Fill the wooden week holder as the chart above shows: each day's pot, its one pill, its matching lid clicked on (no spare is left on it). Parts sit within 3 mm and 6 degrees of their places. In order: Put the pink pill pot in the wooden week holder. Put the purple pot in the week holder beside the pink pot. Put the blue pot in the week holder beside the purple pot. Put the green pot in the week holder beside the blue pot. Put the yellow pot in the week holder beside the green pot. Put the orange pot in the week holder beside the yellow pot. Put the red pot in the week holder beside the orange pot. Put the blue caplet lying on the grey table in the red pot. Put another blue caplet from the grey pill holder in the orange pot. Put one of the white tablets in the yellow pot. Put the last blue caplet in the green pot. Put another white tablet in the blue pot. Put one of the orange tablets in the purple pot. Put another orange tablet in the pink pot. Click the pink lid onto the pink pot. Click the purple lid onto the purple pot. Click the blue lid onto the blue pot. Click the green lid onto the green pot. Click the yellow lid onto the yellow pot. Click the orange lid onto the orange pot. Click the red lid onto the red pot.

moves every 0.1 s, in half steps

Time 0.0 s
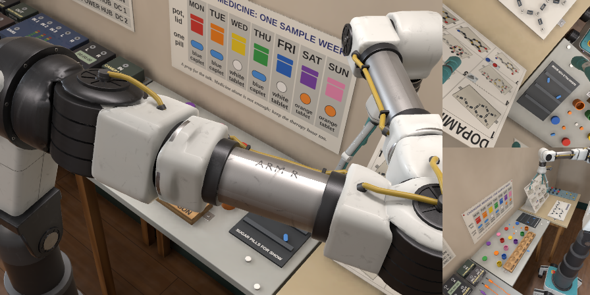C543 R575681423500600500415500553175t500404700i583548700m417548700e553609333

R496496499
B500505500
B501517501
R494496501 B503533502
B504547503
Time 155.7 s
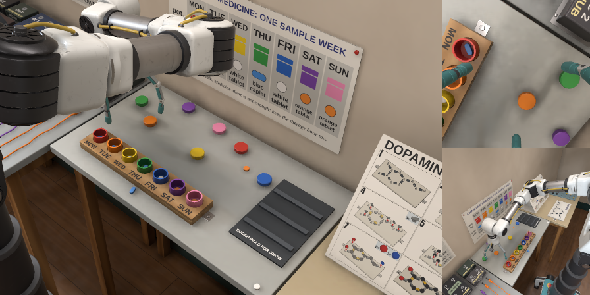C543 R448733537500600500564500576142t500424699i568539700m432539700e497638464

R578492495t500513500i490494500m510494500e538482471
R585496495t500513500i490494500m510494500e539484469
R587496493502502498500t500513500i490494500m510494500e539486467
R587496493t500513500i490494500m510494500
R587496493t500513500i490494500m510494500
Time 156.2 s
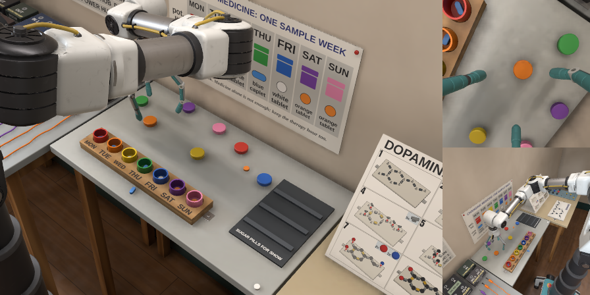C543 R465733536501600501565499576103t500446699i552530700m448530700e505635457

R585498495t500512500i490494500m510494500
R585498495t500512500i490494500m510494500
R587498493500500498500t500512500i490494500m510494500
R585498493t500510500i490494500m510494500
R587498493t500505500i489494500m510494500e524490472
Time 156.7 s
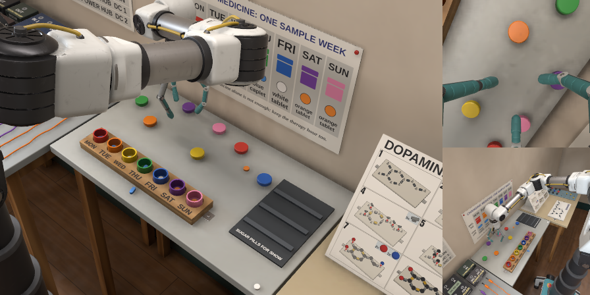C543 R482733535501600501565498576067t500464699i536521700m464521700e511634451

R585498495502500498500t500502500i496498500m503498500e524488474
R587498495t500509498i491495498m510495498e521488476
R585502493t500501500i497499500m503499500
R585510493t500505500i492495499m508496499
R579520493500500498500t500495501i501501501m498501501
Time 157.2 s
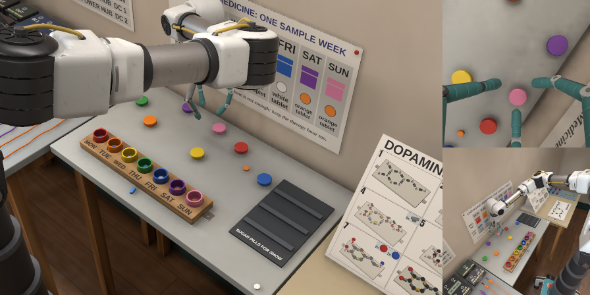C543 R499734534502600502565497576049t500469699i527515699m473516699e515632446

R560538496
R540550496
R519552498
R508542500502500498500
R500528498
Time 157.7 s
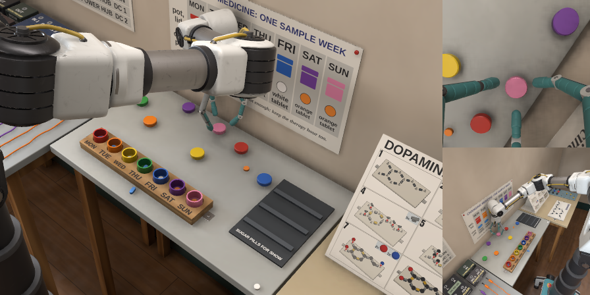C543 R506743533502600502565497576056t500465699i529517700m470517699e514637446

hold
hold
hold
hold
R498514500t500502500i498498500m502499500
R500528500t500508500i493496500m507496500e490508510
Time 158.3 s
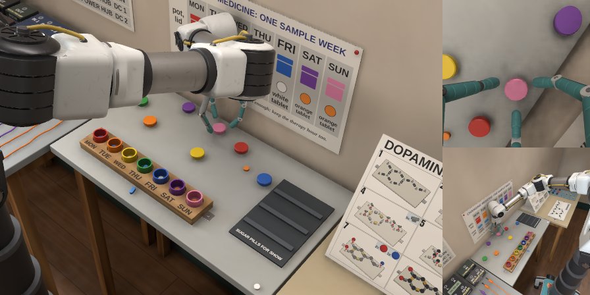C543 R506745533502600503565496576055t500466699i529517700m471517699e513638446

R498528500t500511500i490494500m510494500e489510512
R498518500500498500500t500511500i489494500m510494500e492508509
Rt500502500i497498499m503498499
Rt500508498i489494497m511494497
Rt500515495i480488492m520489492
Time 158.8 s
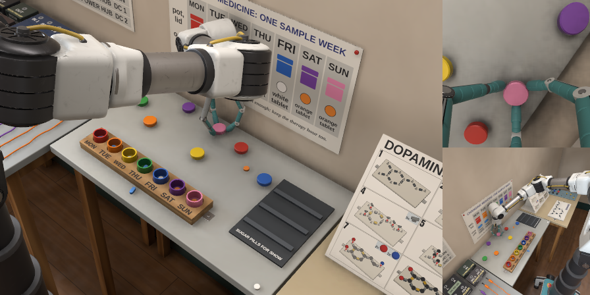C543 R507748533502600503564496576035t500476699i520512699m480512699e512639447

Rt500520493i474485490m525486490
hold
hold
R498472500m523486491
R497444495
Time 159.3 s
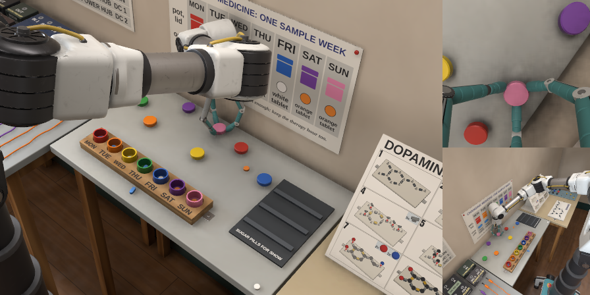C543 R507748533502600503564497576032t500478698i519512699m481512699e512639447

R492412478
R485400450
R478416414e559454420
R473446382e560462402
R469472361
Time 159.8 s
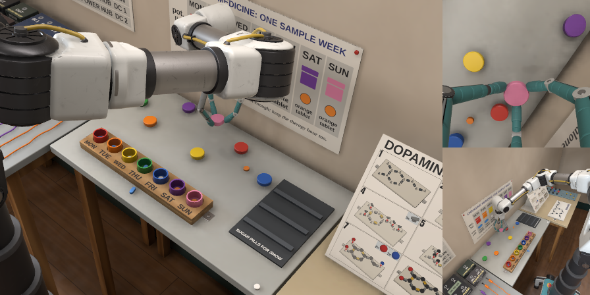C543 R504733523503600503564496576032t500478698i519512699m481512699e522631435

R466488353
R465494350t500517495i476484490
R465498350
R463498350
R465498350e520490382
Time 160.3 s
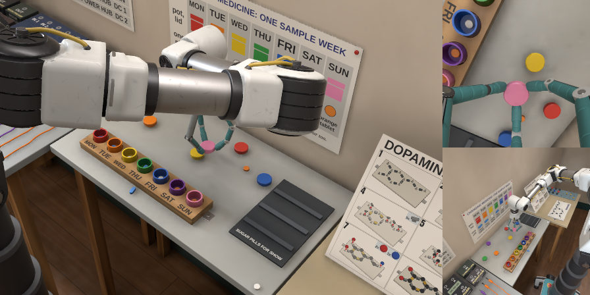C543 R498732494503600503564496576032t500478698i519511699m481512699e530629412

R463500350e516484381
R466504354
R469518378
R476534405
R483542442
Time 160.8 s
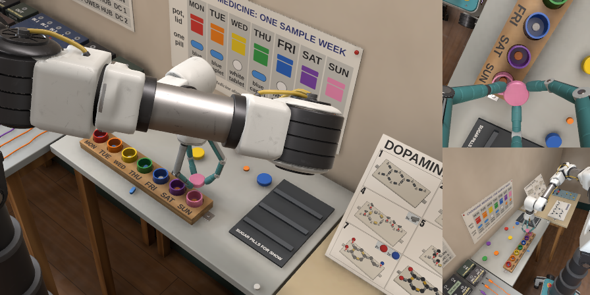C543 R493734468503600503564496576032t500478698i519511699m481512699e531628391

R489540471
R494532489498500500500
R496526497
R496518499
R498516500
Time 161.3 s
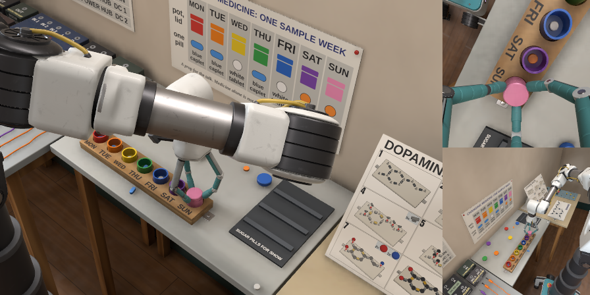C543 R492740465503600503564496576032t500478698i519511699m481511698e531631390

R498516498
hold
R496506497
R496498497
R498492498
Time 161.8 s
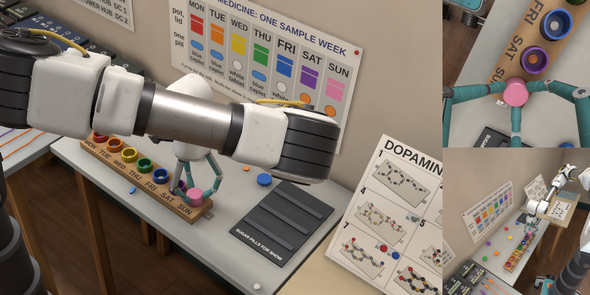C543 R492740465503600503564496577032t500477698i519511698m481511698e531631390

R498488498
R498488498
Rt500519494i475486490m524486491
hold
hold
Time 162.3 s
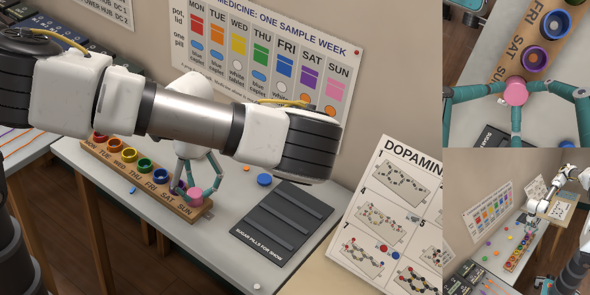C543 R492739464502600502564497576032t500477698i519511699m481511698e531630389

hold
R496502499t500514496i482489493m519490493
R496506499t500505499i494496498m506496498
Rt500499500i501500500m499500500
Ri501501500m499500500
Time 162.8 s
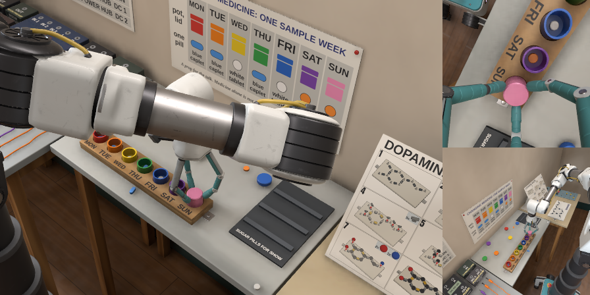C543 R492740464502600502564497576035t500476698i520512699m479512699e531631390

R498498500t500498500i501501500m499501500
R498492502t500498500i501501500m498501500
R497472505t500494500i506503500m494503500
R496454518t500492500i508504500m492504500
R493448554t500494501e505484536
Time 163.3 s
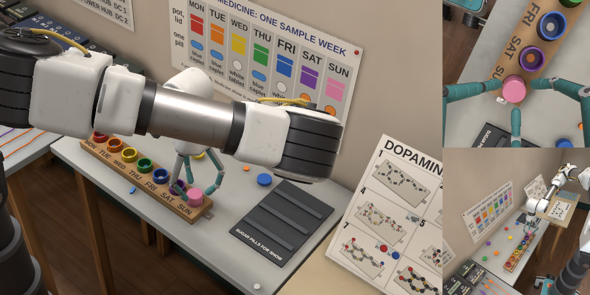C543 R492736466502600502564497576051t500468698i527516699m472515699e531630390

R489456594502500498500t500497501m497502501e501492576
R487472626t500499501i502501501e497500607
R486486642t500499500
R485492648
R485496648
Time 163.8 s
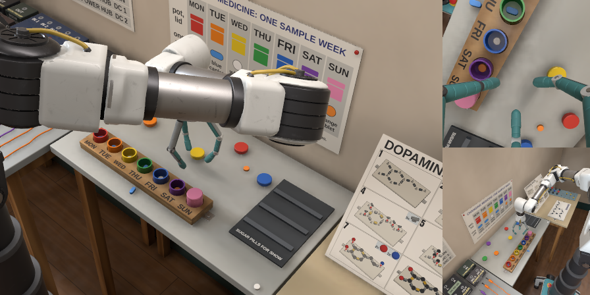C543 R490732490503600503564496576056t500466699i530518700m471517700e530630409

R485496648502500498500
R485496648e459510622
R483496646e454506619
R483496647502500498500e448502616
R485496648
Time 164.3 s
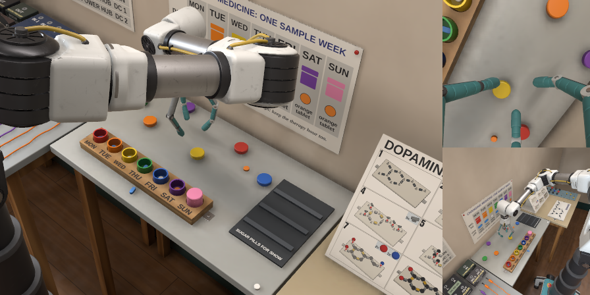C543 R488732519503600503564495576056t500466699i530518700m471517700e522632434

R485496646503500496500
R485498646
R484502644505500497500
R485520638
R486542622
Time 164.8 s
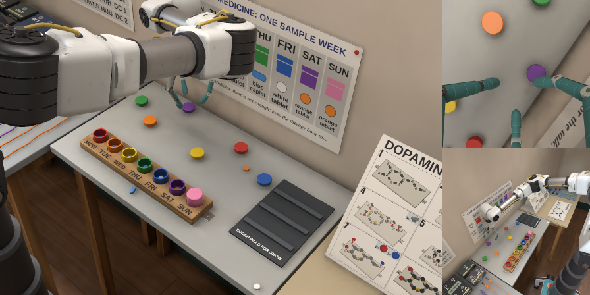C543 R485734547504600504564494576056t500466699i530518700m471517700e506634457

R489560584e410534572
R493568545e434534544
R497552516
R499530504
hold
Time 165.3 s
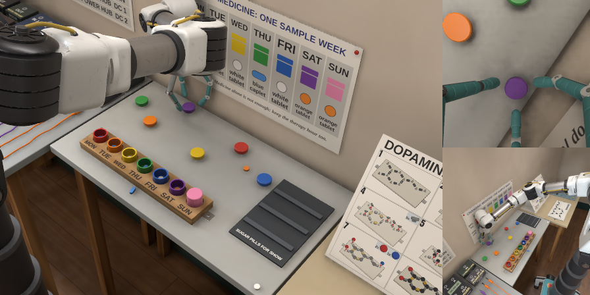C543 R485744556505600505564493576056t500466699i530518700m471517700e494640466

hold
hold
hold
R498514498t500505501i495497500m505497500
R498528498t500511501i490494500m510494500
R496530497t500512500i489493500m511494500
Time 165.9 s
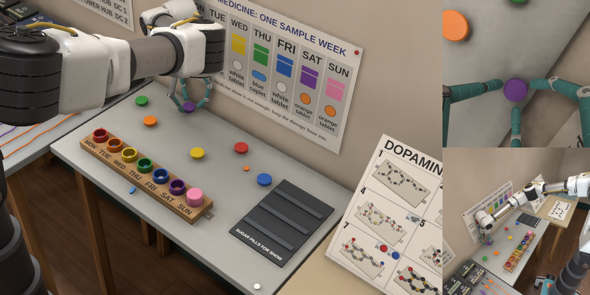C543 R485747556505600505564493576040t500474700i523514700m477513700e493641466

R496520499500502500500t500502499i498498499m503499499
Rt500507497i491495497m509495497
Rt500515495i482489493m518490493
Rt500522493i473484490m527485490
hold
Rt500520494m525485490
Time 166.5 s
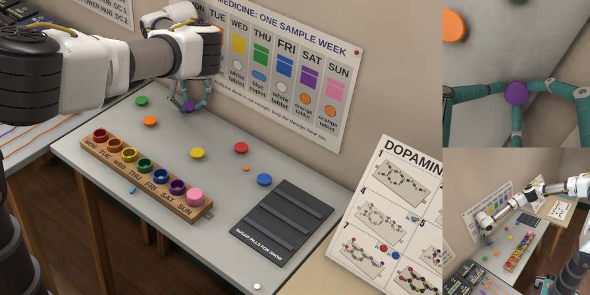C543 R485749556505600505565493576032t500478698i520512699m482511699e491643466

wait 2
R498472498
R497444493
R497412475
R496400446e578448455
R495418411e594454427
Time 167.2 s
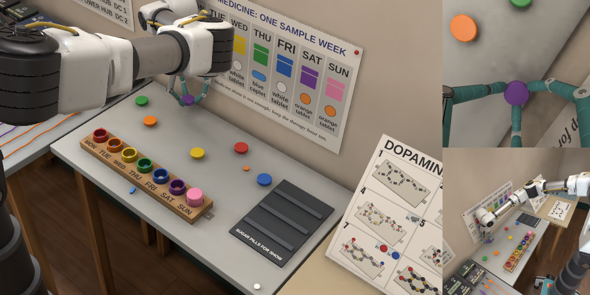C543 R484739553505600505565493576032t500478698i520512699m482511699e499638463

R493444380e598466409
R492474358e592482396
R491488349e583492390
R490494345e576492387
R490496345
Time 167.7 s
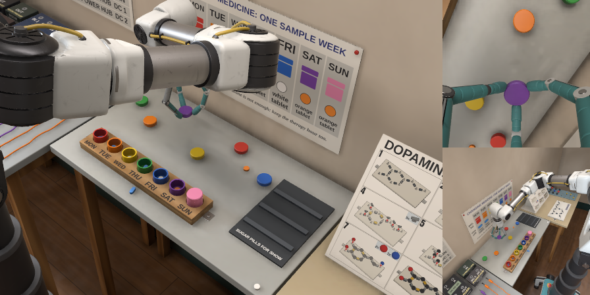C543 R484732528505600506565492576032t500478698i520512699m482511699e517633443

R490498345
R490498347
R490498347
R488498347e538494381
R488500347e535488378
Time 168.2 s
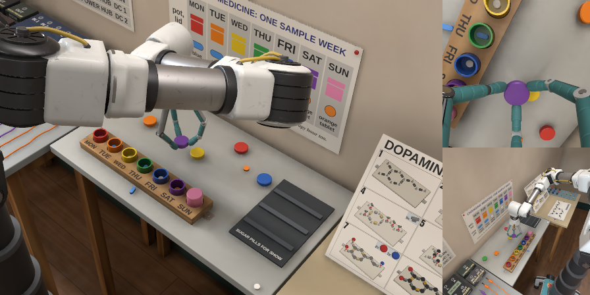C543 R482732498505600506565492576032t500478698i520512699m482511699e527633420

R489504351
R491520374
R491536400
R494542440
R496542469
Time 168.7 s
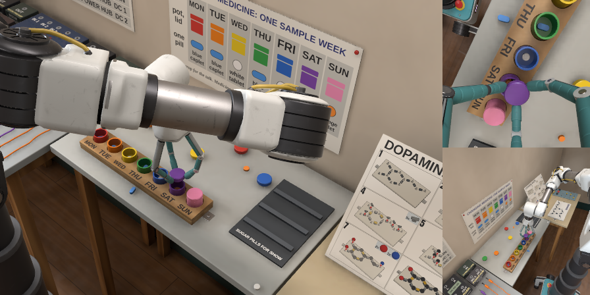C543 R481736475505600506565493576032t500478698i520512699m482511699e530634402

R496534487
R499526496
R496518499
R496516499t500519495i474484490m526486490
R498516500
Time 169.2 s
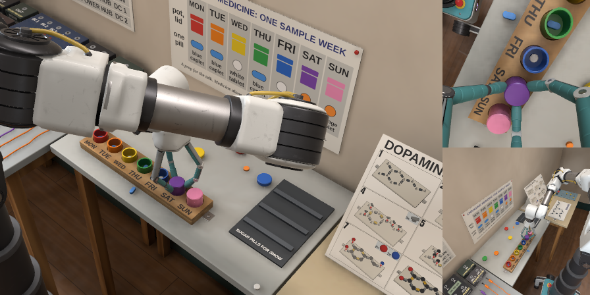C543 R481741473505600506565493576032t500478698i520512699m482511698e529636402

hold
R498506498t500520494i475485490m525485490
R498498498
R498492498
R498488498
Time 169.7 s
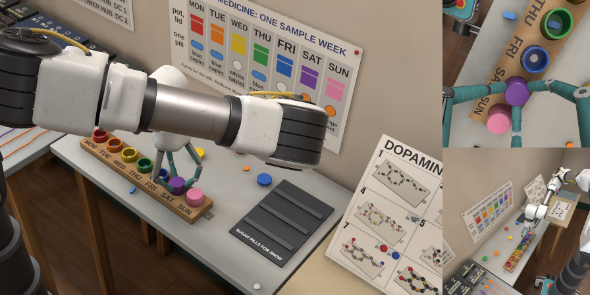C543 R481740473505600505565493576032t500478698i520512699m482511698e529636401

hold
hold
hold
hold
hold
R498500500t500510497i487492496m513493496
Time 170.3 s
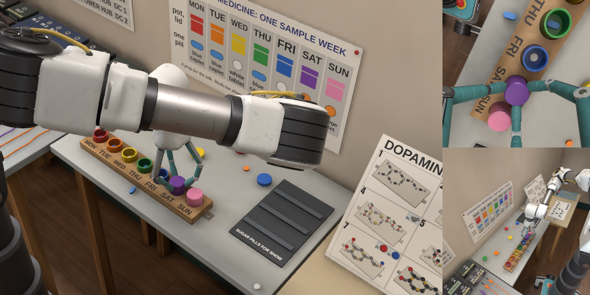C543 R481739473505600505565493576032t500478698i520512699m482511699e529635401

R498504500t500501500i500500501m500500501
Rt500499500i501500500m499500500
Rt500498500i501501500m499500500
Rt500498500i501501499m499500499
R498492502t500498500i502501500m498501500
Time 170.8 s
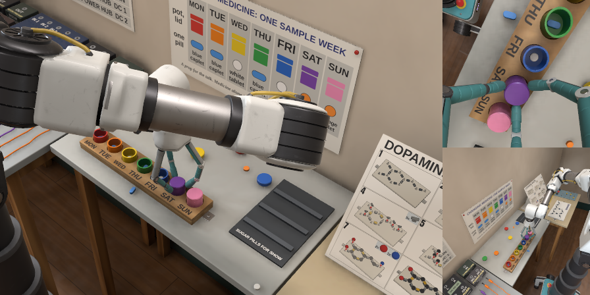C543 R481740473505600505565493576037t500475698i522514699m479512699e529636401

R502474502500498500500t500492501i507503500m491505500
R511454504500496500500t500492501i507503500e511466486
R547450511500490502500t500493501
R586456519498484502500i502501500
R617472527496478501500
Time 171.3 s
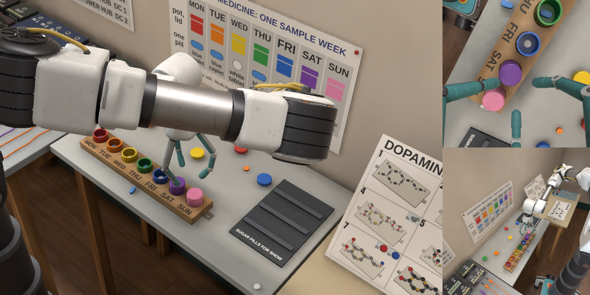C543 R489733475504600505561494579055t500466699i529517699m471517699e531630399

R633484531495476503500
R638492532495474503500
R640494532495474503500
R640496532496474501500e504474509
R638500534496474501500
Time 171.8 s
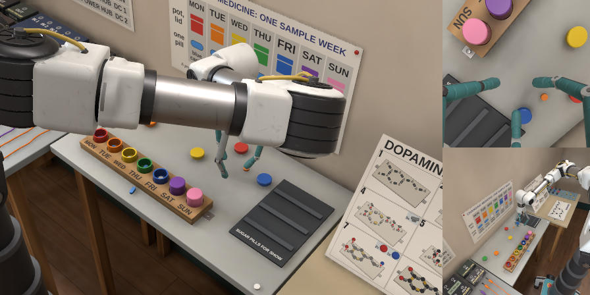C543 R516732481501600502546498589055t500466699i529517699m471517699e532624396

R629520530496476501500
R613542527498478502500
R578562518498484500500
R543566509
R516550503
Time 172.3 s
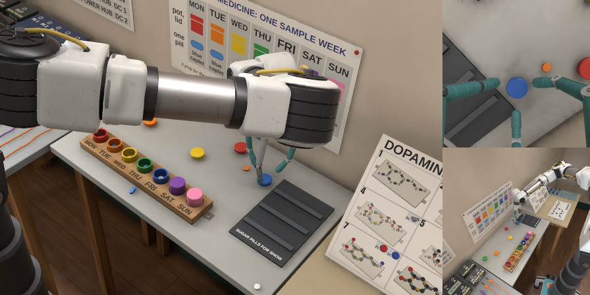C543 R534742485499600500535501594055t500466699i529517699m471517699e532625403

hold
R498510500
hold
hold
hold
R498514500t500503500i498499500m502499500
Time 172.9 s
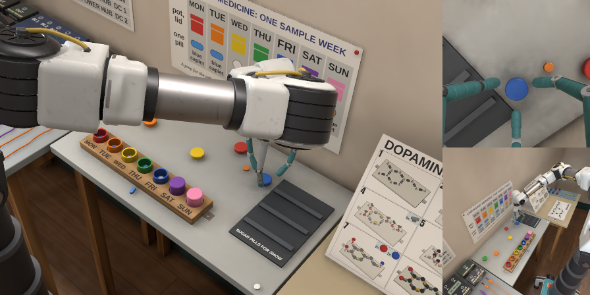C543 R535744485500600500535500594055t500466699i529517699m471517699e531627404

R498528500t500508500i493496500m507496500
R498530500t500512500i490494500m510494500
Rt500512500i490494500m510494500
Rt500503499i497498499m503498499
Rt500509497i488493496m512493496
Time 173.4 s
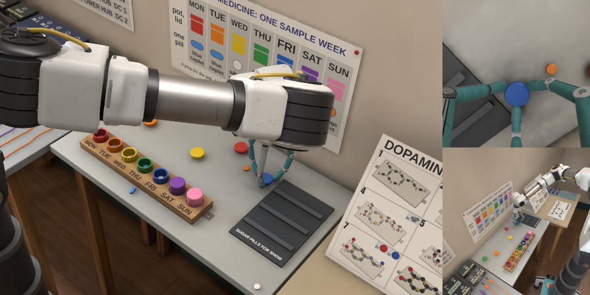C543 R535748485500600500535500594035t500477700i521512699m479512700e530629406

Rt500516494i479488492m522487492
Rt500520493i475486490m525485490
Ri476486491
hold
Rt500518495
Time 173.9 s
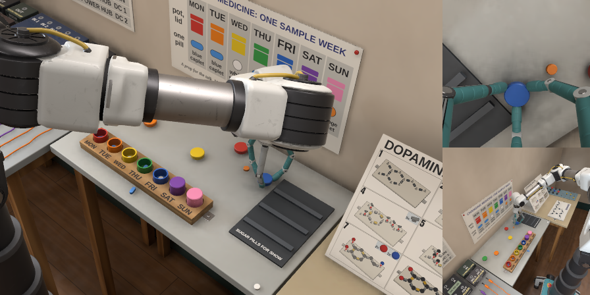C543 R535749485500600500535500594032t500479698i519511698m480512699e530629406

hold
R496494499
R496474499
R494448499
R480418498500502500500e510460480
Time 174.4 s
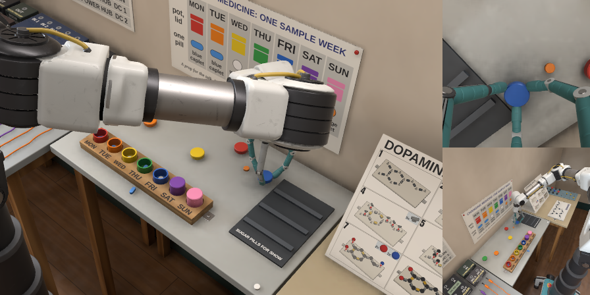C543 R535745485500600500535500594032t500479698i519511698m480512699e531628405

R456402497500506500500
R420416494500510500500
R389442494500514500500
R367470492500516500500
R358486494500518500500
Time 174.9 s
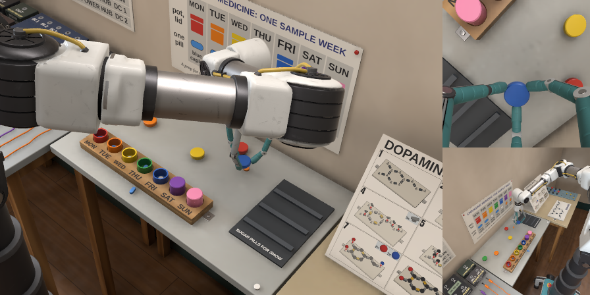C543 R518732484501600501542499591032t500479698i519511698m480512699e532623401

R353494493500518502500
R351496493500520502500e494518529
R353496491500520502500i476487491m524484491
R353498491500520500500
R353502491500518500500
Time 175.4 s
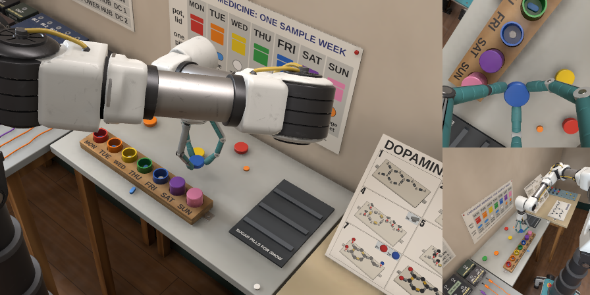C543 R489732483500600500554499584032t500479698i519512698m480512699e531627407

R357508490500518502500
R381522493500514502500
R413536495500512502500e482536537
R448542496
R474538497
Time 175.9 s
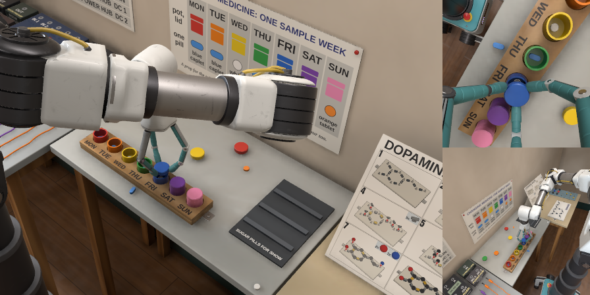C543 R471737482500600500561500579032t500479698i519512698m480512699e527635416

R488530498
R496524499
R498518500
R498516500m525485490
R498516500
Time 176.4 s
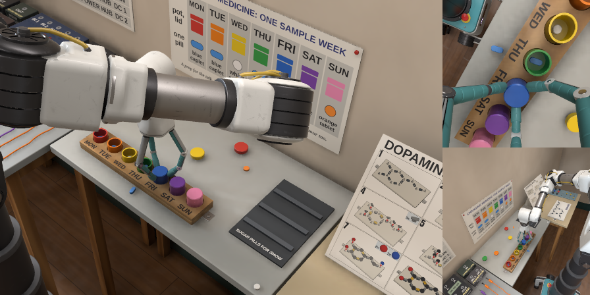C543 R470741482500600500561500579032t500479698i519511698m480511698e526637417

hold
R498506498
R498498498
R498492498
R498488498
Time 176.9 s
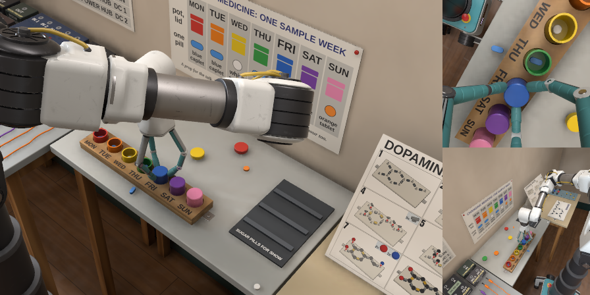C543 R470740482500600500561500579032t500479698i519512698m480512698e526637417

R498488498
hold
hold
hold
R496496499
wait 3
